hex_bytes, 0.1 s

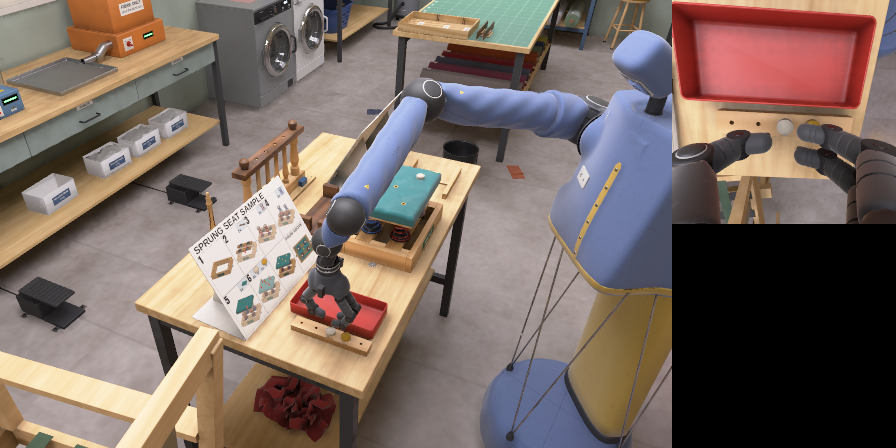R -19 1059 1033, 1 100 1, 90 -1 -44, 26, tips 0 -25 158, 15 24 160, -15 23 160. Base. Camera 1992, 0 58 81, 100 0 0

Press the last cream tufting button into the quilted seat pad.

7FF7FF80D800800800D3E800800800800800800800800800800800800
